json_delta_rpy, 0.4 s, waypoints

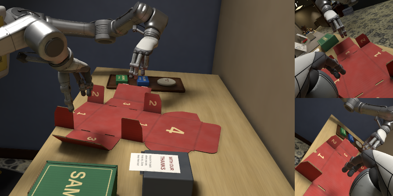R 598 -173 131, 13 11 -99, -1 99 11, 89, tips 10 -2 134, 25 104 136, 7 103 135, -11 44 71. L 672 168 132, -6 -11 -99, -1 99 -11, 87, tips 10 0 134, 25 -104 136, 6 -103 135, -11 -43 71. Base. Camera 1029 -963 473, -25 90 -35, 96 29 6

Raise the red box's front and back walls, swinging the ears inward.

{"right": {"position": {"x": -22.3, "y": 16.2, "z": -8.1}, "rotation": {"roll": -2.0, "pitch": -3.8, "yaw": 0.1}, "grip": 0.71, "thumb": {"thumb_x": 1.6, "thumb_y": 9.0, "thumb_z": 0.2}, "index": {"index_x": -0.1, "index_y": -7.1, "index_z": 0.0}, "middle": {"middle_x": 0.0, "middle_y": -8.4, "middle_z": 0.0}, "ring": {"ring_x": 0.0, "ring_y": 0.0, "ring_z": -0.2}}, "left": {"position": {"x": 21.3, "y": -16.2, "z": -7.0}, "rotation": {"roll": 1.9, "pitch": 1.4, "yaw": -0.1}, "grip": 0.74, "thumb": {"thumb_x": 1.2, "thumb_y": -4.8, "thumb_z": -0.4}, "index": {"index_x": 0.2, "index_y": 5.4, "index_z": 0.0}, "middle": {"middle_x": 0.0, "middle_y": 6.7, "middle_z": 0.0}, "ring": {"ring_x": 0.0, "ring_y": 0.0, "ring_z": -0.5}}, "base": {"forward": 0.1, "left": -0.1, "turn_left": 0.0}}
